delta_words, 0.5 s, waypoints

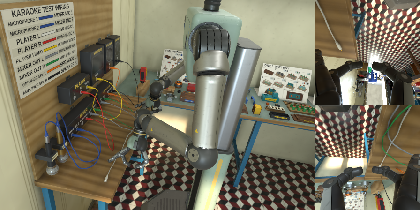R 25 739 1253, -8 91 42, -100 -7 -4, 18, tips 0 -19 129, 23 101 131, 0 17 130, -23 98 133. L -44 739 751, -13 90 -42, 98 5 -20, 19, tips 0 19 129, 23 -102 129, 0 -17 131, -23 -103 129. Base. Camera 821, 4 48 88, 100 -9 0

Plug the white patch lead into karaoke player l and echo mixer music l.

R left 1 down 22 away 91 tipaway 0 close 1t500500500i500502498m500500500r500505495 L left 62 down 25 away 4 tipaway 0 open 1t500500500i500500500m500500501r500500500 B500500500
